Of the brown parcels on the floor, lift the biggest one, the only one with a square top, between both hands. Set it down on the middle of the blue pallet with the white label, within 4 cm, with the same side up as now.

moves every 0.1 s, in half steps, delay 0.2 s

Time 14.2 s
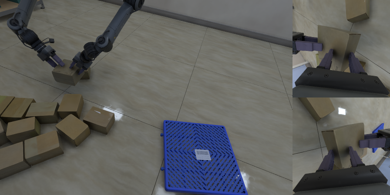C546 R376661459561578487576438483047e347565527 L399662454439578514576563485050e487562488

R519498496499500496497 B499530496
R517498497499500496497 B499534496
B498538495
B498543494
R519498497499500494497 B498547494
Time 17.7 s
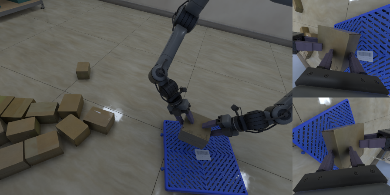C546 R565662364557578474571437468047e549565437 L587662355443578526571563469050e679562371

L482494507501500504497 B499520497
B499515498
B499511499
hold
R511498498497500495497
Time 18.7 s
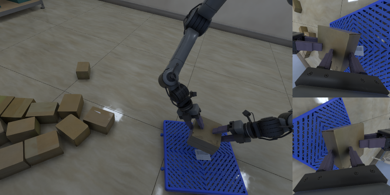C546 R573661359557578474570437467047e558565432 L594662350443578526571563468050e687562364

R515498495
hold
hold
hold
hold
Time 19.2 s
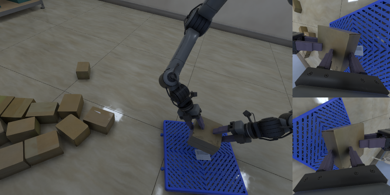C546 R573662359557578474570437467047e558565432 L595662349443578526571563468050e687562364

hold
R514512482 L485508493
R511526472 L483524481
R509544461 L481540470
R510556459497500495497 L482554468501500504497
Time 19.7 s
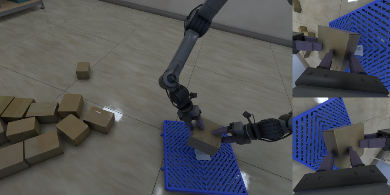C546 R573665357557578474570437467047e558566428 L595665347443578526571563468050e686564361

R510562467498500498497 L484558477
R512560478498498498497 L486556489501500504497
R514550490499500496497 L485546501501500504497
R513536496 L485532505
R513526498498500498497 L486522508502500502497
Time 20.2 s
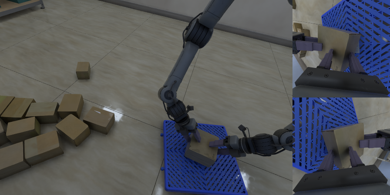C546 R573680350558577473570437467046e555570411 L594681341442577527571563468050e677570348

R511518496498500498497 L487514506502500502497
R511510496 L489506504
R513502494498500498497 L487500502499500504497
R513502494498500498497 L489500502499500504497
R513500494498500498497 L487500502501498504497
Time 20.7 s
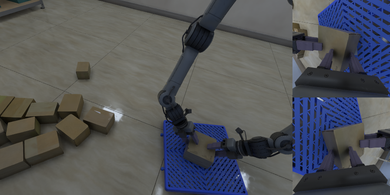C546 R572684351557577473570437467046e554570405 L594684341443578527571563468048e675570345

L487500502502498502497
R513500494499500496497 L487498504502500502497
hold
hold
R513500494498500498518 L487500504501500504516
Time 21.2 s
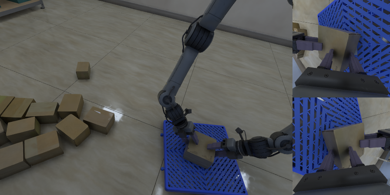C546 R572684351558577473570436467046e554570405 L594684341443578527571563468048e675571345

hold
R513500494
hold
L491500502
R507500497500500498500
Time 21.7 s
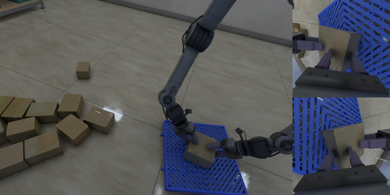C546 R573684350558577473570436468053e555570405 L593685341442577527570564468065e674571345

R502498500 L502498500
R493494505 L511494496
R480486510 L522486490
R466470516 L533470486
R464452518 L536452484
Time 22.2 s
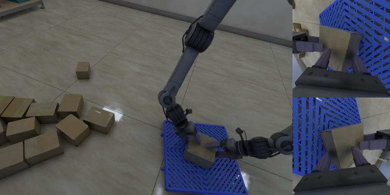C546 R572683351558577473569436468064e554570406 L595683340442577527570564468064e676570346

R464432520 L538432485
R468420518 L533420488
R475424514 L527426489
R482440507 L518440491
R490466500 L509466494
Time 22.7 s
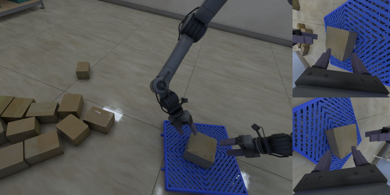C546 R563665356558577473570436467064e551566423 L604665337442577527570564469064e691565356

hold
L500500498
hold
hold
hold
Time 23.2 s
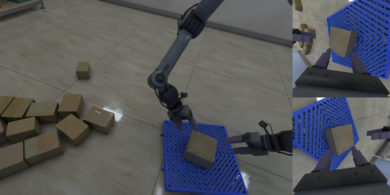C546 R561661356558577473569436468064e551565426 L605661336441576527570564469064e694564358

hold
hold
hold
hold
hold
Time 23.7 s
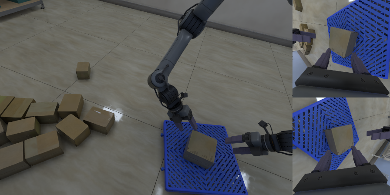C546 R561661356558577473569436468064e551565426 L605661336441576527570565469064e694564358

hold
hold
hold
hold
hold
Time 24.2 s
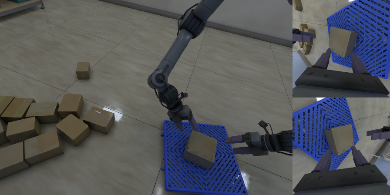C546 R561661356558577473569436468064e551565426 L605661336441576527570565469064e694564358

done
